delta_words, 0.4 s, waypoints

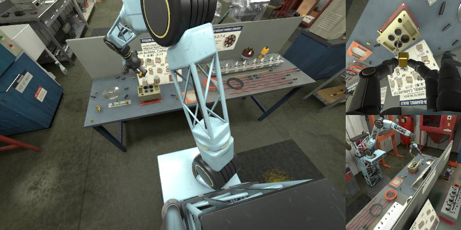R -230 526 706, 17 93 33, -87 -2 49, 21, tips 0 -24 176, 30 106 172, 0 20 178, -30 95 177. Base. Camera 1614, 0 83 55, 100 0 0

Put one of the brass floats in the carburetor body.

R left 31 down 39 near 16 ccw 18 close 14t500510497i500502499m500485495r500500500 B500500500
